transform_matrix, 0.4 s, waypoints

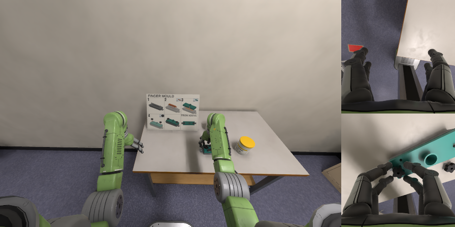R 551 -236 60, 0 0 -100, -41 -91 0, 23, tips 18 -20 147, 18 19 146, -18 20 147, -18 -19 147. L 467 251 138, 0 0 -100, 16 -99 0, 126, tips 18 74 147, 18 -74 147, -18 -74 147, -18 74 147. Base. Camera 117 1 750, 74 1 -67, 2 -100 0
right matrix: 0.910 -0.414 -0.002 0.551 -0.414 -0.910 -0.001 -0.236 -0.002 0.001 -1.000 0.060; gripper: 0.023; thumb: 0.018 -0.020 0.147; index: 0.018 0.019 0.146; middle: -0.018 0.020 0.147; ring: -0.018 -0.019 0.147
left matrix: 0.987 0.158 -0.002 0.467 0.158 -0.987 0.002 0.251 -0.002 -0.002 -1.000 0.138; gripper: 0.126; thumb: 0.018 0.074 0.147; index: 0.018 -0.074 0.147; middle: -0.018 -0.074 0.147; ring: -0.018 0.074 0.147
base: 0.000 0.000 0.000

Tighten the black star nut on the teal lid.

right matrix: 0.999 -0.041 0.005 0.551 -0.041 -0.999 -0.002 -0.236 0.005 0.002 -1.000 0.061; thumb: 0.018 -0.019 0.147; index: 0.018 0.020 0.146; middle: -0.018 0.019 0.147
